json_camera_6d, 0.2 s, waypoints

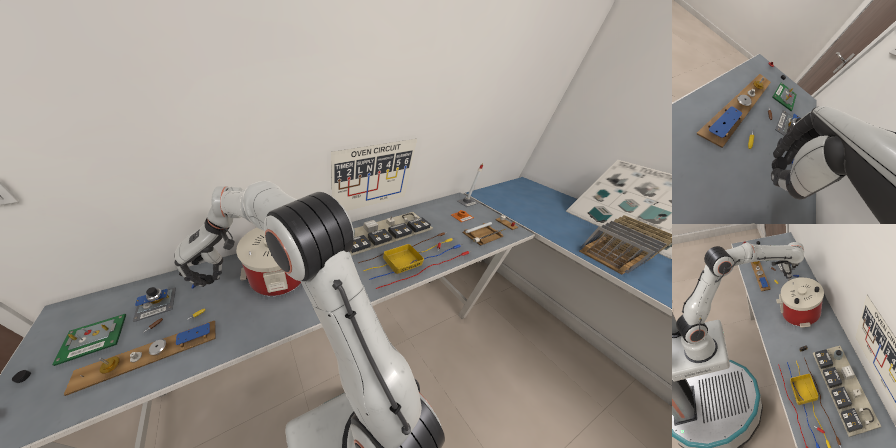R -420 175 738, -2 76 64, -94 20 -27, 17, tips 21 46 176, 34 84 178, 8 85 178, -15 61 79, -31 60 73. Camera 682, 0 -79 -61
{"arm": {"position": [-0.420, 0.175, 0.738], "rotation": [0.333, 0.613, -0.716, -0.943, 0.199, -0.268], "gripper": 0.017, "thumb": [0.021, 0.046, 0.176], "index": [0.034, 0.084, 0.178], "middle": [0.008, 0.085, 0.178], "ring": [-0.015, 0.061, 0.079], "little": [-0.031, 0.060, 0.073]}}

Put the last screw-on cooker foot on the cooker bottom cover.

{"arm": {"position": [-0.402, 0.135, 0.717], "rotation": [0.518, 0.575, -0.633, -0.855, 0.325, -0.404], "gripper": 0.002, "thumb": [0.023, 0.064, 0.171], "index": [0.032, 0.073, 0.175], "middle": [0.009, 0.077, 0.175], "ring": [-0.015, 0.062, 0.079], "little": [-0.031, 0.059, 0.073]}}
